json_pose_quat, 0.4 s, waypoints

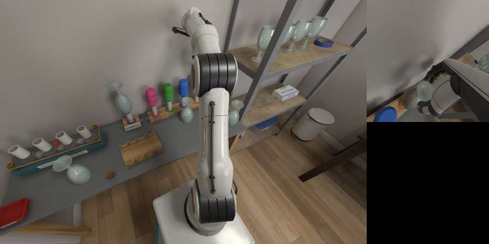R 727 -338 323, 0 -1 -100, 49 -87 1, 72, tips 21 19 177, 34 112 178, 9 113 178, -14 61 79, -31 59 72. Base. Camera 12 122 763, 58 -28 -76, -44 -90 0
{"arm": {"position": [0.727, -0.338, 0.323], "rotation": [0.004, 0.967, 0.255, -0.001], "gripper": 0.072, "thumb": [0.021, 0.019, 0.177], "index": [0.034, 0.112, 0.178], "middle": [0.009, 0.113, 0.178], "ring": [-0.014, 0.061, 0.079], "little": [-0.031, 0.059, 0.072]}, "base": [0.000, 0.000, 0.000]}

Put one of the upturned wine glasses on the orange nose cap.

{"arm": {"position": [0.728, -0.338, 0.330], "rotation": [0.007, 0.966, 0.257, 0.002], "gripper": 0.084, "thumb": [0.021, 0.014, 0.177], "index": [0.034, 0.118, 0.178], "middle": [0.009, 0.119, 0.178], "ring": [-0.014, 0.059, 0.085], "little": [-0.031, 0.057, 0.077]}}
